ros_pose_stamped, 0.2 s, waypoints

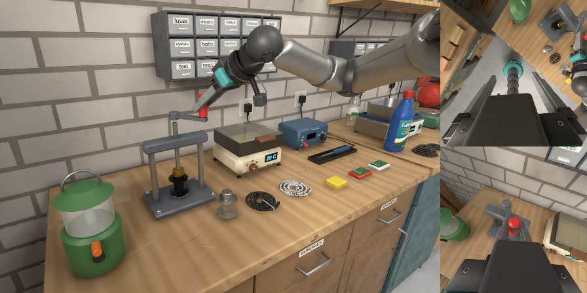R 467 -353 306, 69 -33 -65, -42 -91 1, 21. L 397 -47 525, 0 0 -100, 0 -100 0, 80. Camera 265 253 461, 23 -89 -39, -97 -24 0
right_pose: {position: {x: 0.4667, y: -0.3529, z: 0.3064}, orientation: {x: 0.886, y: -0.195, z: 0.409, w: 0.095}}
right_gripper: {position: 0.0214}
left_pose: {position: {x: 0.3967, y: -0.0474, z: 0.5248}, orientation: {x: -1.000, y: -0.001, z: 0.000, w: 0.002}}
left_gripper: {position: 0.0800}

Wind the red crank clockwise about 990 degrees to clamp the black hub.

right_pose: {position: {x: 0.4890, y: -0.3051, z: 0.3064}, orientation: {x: 0.879, y: -0.228, z: 0.406, w: 0.105}}
right_gripper: {position: 0.0098}
left_pose: {position: {x: 0.3983, y: -0.0435, z: 0.5245}, orientation: {x: -1.000, y: -0.001, z: 0.000, w: 0.000}}
